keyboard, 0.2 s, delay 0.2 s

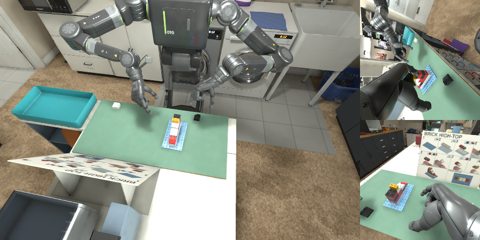R -137 654 558, 52 85 -9, -24 4 -97, 55, tips 15 -1 124, 15 94 125, 6 44 74, -10 40 66, -21 39 60. L 89 641 545, -11 86 -49, 97 -1 -24, 54, tips 15 0 124, 15 -94 125, 6 -43 74, -10 -40 66, -21 -40 59. Base. Camera 781, -1 81 58, 100 1 0

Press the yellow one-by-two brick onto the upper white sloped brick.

R> x1 L> d2 f3 w2
